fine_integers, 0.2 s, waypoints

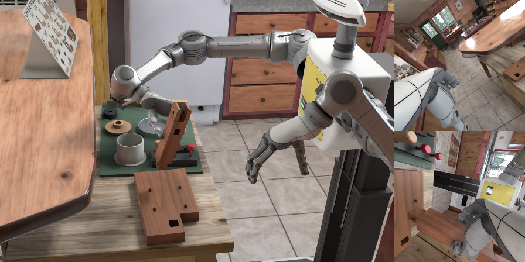R 592 17 255, -16 86 -48, -95 -26 -16, 42, tips 14 22 134, 25 80 136, 7 80 135, -11 80 132. L 424 525 466, 0 0 -100, -100 0 0, 104, tips 9 10 133, 25 -112 135, 6 -113 135, -11 -113 131. Base. Camera 812 1472 1163, -18 -84 -52, -98 18 5
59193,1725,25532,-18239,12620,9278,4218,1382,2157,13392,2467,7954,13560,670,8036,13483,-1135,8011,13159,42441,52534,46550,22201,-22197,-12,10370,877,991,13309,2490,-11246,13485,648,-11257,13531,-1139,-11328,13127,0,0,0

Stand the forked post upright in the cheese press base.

59364,7334,24807,-16506,12994,10131,2767,1485,5567,12382,2288,5827,13026,648,7339,13314,-1131,7306,12975,42400,52543,46535,22207,-22205,-1,10370,877,991,13309,2490,-11246,13485,648,-11257,13531,-1139,-11328,13127,1,13,2
